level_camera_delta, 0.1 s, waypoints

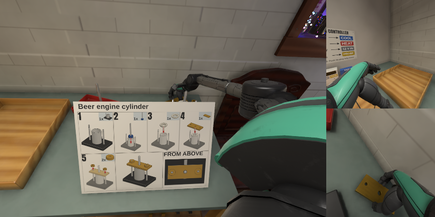R 103 541 693, 0 100 1, -51 0 86, 52, tips 15 13 124, 24 80 125, 6 80 125, -10 40 62, -21 39 56. L -479 352 85, -9 67 73, 87 41 -27, 96, tips 15 12 123, 21 -106 124, 4 -106 125, -13 -107 122, -28 -104 102. Base. Head -41 37. Camera 556, 4 65 75, 100 -6 0

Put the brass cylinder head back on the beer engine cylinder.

R500501501500500500485t502530494i499485498m500485496r500500497l500501498 L500500501500500500500 B500500500 E501500
